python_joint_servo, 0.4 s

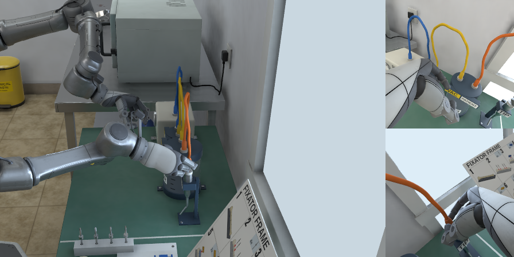R joints 68 43 -68 79 25 -42 135, 896 -129 206, 50 67 -55, 79 -61 -3, 2, tips 18 39 122, 19 65 123, 7 49 68, -11 47 60. L joints 100 41 -89 98 -133 77 -20, 727 24 228, 58 -45 -68, -58 -81 4, 14, tips 16 -29 122, 18 -72 124, 7 -47 80, -11 -44 71. Torso joints 674. Base. Camera 990 -1242 919, -7 88 -48, 99 10 4
right.servo_j([1.178, 0.756, -1.185, 1.386, 0.431, -0.725, 2.363])
right.gripper.move(0.002)
right.move_thumb(0.018, 0.039, 0.122)
right.move_index(0.019, 0.065, 0.123)
right.move_middle(0.007, 0.049, 0.068)
right.move_ring(-0.011, 0.047, 0.060)
left.servo_j([1.741, 0.719, -1.559, 1.710, -2.326, 1.338, -0.344])
left.gripper.move(0.014)
left.move_thumb(0.016, -0.029, 0.122)
left.move_index(0.018, -0.072, 0.124)
left.move_middle(0.007, -0.047, 0.080)
left.move_ring(-0.011, -0.044, 0.071)
torso.move(0.674)
base.move(0.000, 0.000, 0.000)

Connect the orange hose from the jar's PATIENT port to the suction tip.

right.servo_j([1.170, 0.749, -1.182, 1.379, 0.421, -0.719, 2.365])
right.gripper.move(0.000)
right.move_thumb(0.020, 0.052, 0.117)
right.move_index(0.021, 0.054, 0.118)
left.servo_j([1.740, 0.718, -1.559, 1.708, -2.326, 1.337, -0.345])
left.gripper.move(0.015)
left.move_thumb(0.017, -0.029, 0.122)
left.move_index(0.017, -0.073, 0.124)
left.move_middle(0.007, -0.047, 0.079)
